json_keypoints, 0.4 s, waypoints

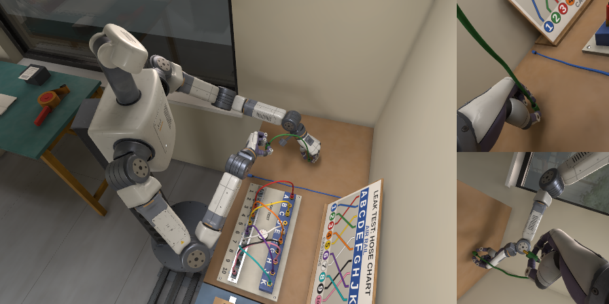R 502 31 263, 84 35 -42, -39 92 0, 2, tips 19 34 106, 19 57 107, 7 46 62, -10 43 56, -22 42 50. L 689 125 22, 7 2 -100, -81 59 -5, 11, tips 15 -29 124, 15 -65 125, 7 -43 74, -10 -40 66, -21 -39 59. Base. Camera 444 -677 1203, -9 58 -81, 100 4 -8
{"right": {"points": [401.3, -10.9, 313.6, 505.9, 21.3, 263.3, 497.3, 41.7, 263.4], "thumb": [18.8, 34.0, 106.0], "index": [18.6, 56.8, 107.3], "middle": [6.7, 45.6, 62.1], "ring": [-10.0, 43.1, 55.7], "little": [-21.9, 42.1, 50.5]}, "left": {"points": [680.0, 122.6, 141.9, 676.5, 133.6, 21.5, 701.2, 115.7, 23.0], "thumb": [14.8, -28.5, 124.0], "index": [15.2, -64.7, 125.5], "middle": [6.6, -43.4, 73.8], "ring": [-9.8, -40.1, 66.1], "little": [-21.4, -38.5, 59.3]}, "base": [0.0, 0.0, 0.000]}

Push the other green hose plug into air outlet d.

{"right": {"points": [401.2, -10.8, 313.6, 505.5, 22.3, 263.3, 497.7, 40.8, 263.4], "thumb": [19.6, 45.3, 100.7], "index": [21.4, 44.9, 100.3], "middle": [6.7, 45.6, 62.0], "ring": [-10.3, 43.9, 54.9], "little": [-21.2, 41.2, 51.1]}, "left": {"points": [684.0, 123.8, 142.1, 680.4, 131.9, 21.8, 700.0, 117.9, 22.7], "thumb": [14.8, -32.5, 124.0], "index": [15.2, -59.7, 125.5], "middle": [6.7, -42.8, 73.4], "ring": [-10.0, -40.0, 65.9], "little": [-21.2, -38.6, 59.3]}}
